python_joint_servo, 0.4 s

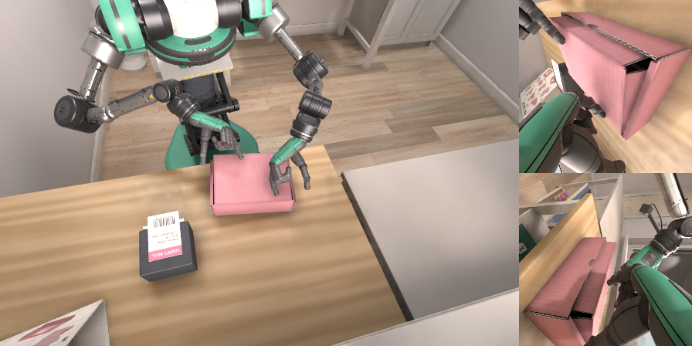R joints 55 45 -43 132 34 -63 -23, 547 -64 858, 72 -12 -68, 25 96 9, 64, tips 15 -7 125, 15 101 125, 6 43 74, -10 40 66, -21 39 60. L joints 75 26 -42 84 66 -71 -95, 702 77 851, 77 -3 -63, 30 89 33, 46, tips 15 -5 124, 15 -89 125, 7 -44 75, -10 -40 66, -21 -39 60. Torso joints 123. Base. Camera 963 -161 1447, -47 25 -84, 39 92 5
right.servo_j([0.962, 0.778, -0.748, 2.301, 0.594, -1.104, -0.401])
right.gripper.move(0.064)
right.move_thumb(0.015, -0.007, 0.125)
right.move_index(0.015, 0.101, 0.125)
right.move_middle(0.006, 0.043, 0.074)
right.move_ring(-0.010, 0.040, 0.066)
right.move_little(-0.021, 0.039, 0.060)
left.servo_j([1.304, 0.459, -0.729, 1.464, 1.148, -1.238, -1.663])
left.gripper.move(0.046)
left.move_thumb(0.015, -0.005, 0.124)
left.move_index(0.015, -0.089, 0.125)
left.move_middle(0.007, -0.044, 0.075)
left.move_ring(-0.010, -0.040, 0.066)
left.move_little(-0.021, -0.039, 0.060)
torso.move(0.123)
base.move(0.000, 0.000, 0.000)

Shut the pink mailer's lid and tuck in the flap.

right.servo_j([0.915, 0.794, -0.769, 2.308, 0.554, -1.066, -0.403])
right.move_thumb(0.015, -0.007, 0.124)
right.move_index(0.016, 0.101, 0.125)
right.move_middle(0.006, 0.043, 0.075)
left.servo_j([1.305, 0.458, -0.734, 1.459, 1.144, -1.242, -1.665])
left.gripper.move(0.047)
left.move_index(0.017, -0.090, 0.126)
left.move_middle(0.007, -0.044, 0.074)
left.move_ring(-0.010, -0.040, 0.067)
